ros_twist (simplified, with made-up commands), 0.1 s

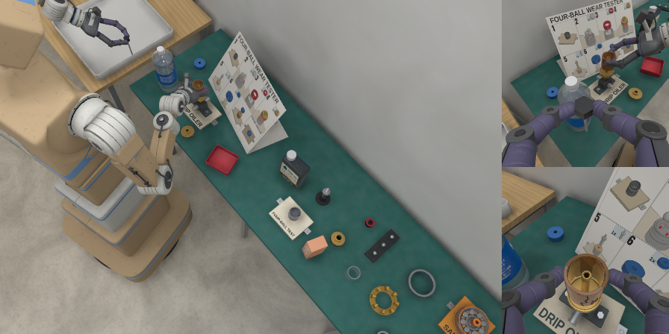R 468 -170 912, 78 19 -60, 24 -97 0, 40, tips 0 -28 146, 0 29 146. L 405 88 1064, 43 -69 -58, -85 -52 0, 13, tips 0 14 146, 0 -16 146. Base. Camera -211 -814 2274, 35 19 -92, 56 -83 3

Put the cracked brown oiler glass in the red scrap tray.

right_twist: {linear: {x: -0.008, y: -0.016, z: 0.154}, angular: {x: 0.00, y: 0.01, z: -0.04}}
right_gripper: {position: 0.026}
right_thumb: {thumb_x: 0.000, thumb_y: 0.000, thumb_z: 0.000}
right_index: {index_x: 0.000, index_y: 0.000, index_z: 0.000}
left_twist: {linear: {x: 0.000, y: 0.000, z: 0.000}, angular: {x: 0.00, y: 0.00, z: 0.00}}
left_gripper: {position: 0.000}
left_thumb: {thumb_x: 0.000, thumb_y: 0.013, thumb_z: 0.011}
left_index: {index_x: 0.000, index_y: 0.000, index_z: 0.000}
cmd_vel: {linear: {x: 0.000, y: 0.000}, angular: {z: 0.00}}
